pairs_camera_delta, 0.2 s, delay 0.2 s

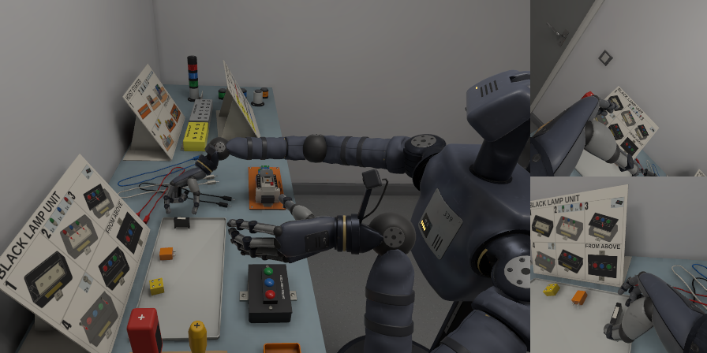R -251 100 1095, -2 99 -17, -100 -3 -6, 40, tips 15 9 124, 15 84 125, 6 44 74, -10 40 66, -21 39 59. L -9 64 650, -67 -28 69, 74 -37 57, 96, tips 15 12 123, 21 -106 124, 4 -106 125, -13 -107 122, -28 -104 102. Base. Camera 753, 5 -84 -54

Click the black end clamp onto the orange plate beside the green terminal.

R: position x=-2 y=+17 z=+9 rotation rx=-0.7 ry=+0.1 rz=-0.3 thumb thumb_x=+0 thumb_y=+0 thumb_z=+0 index index_x=+0 index_y=+1 index_z=+0 middle middle_x=+0 middle_y=+0 middle_z=+0 ring ring_x=+0 ring_y=+0 ring_z=+0 little little_x=+0 little_y=+0 little_z=-1 | L: position x=+0 y=+0 z=+0 | base forward=+0 left=+0 turn_left=+0.0
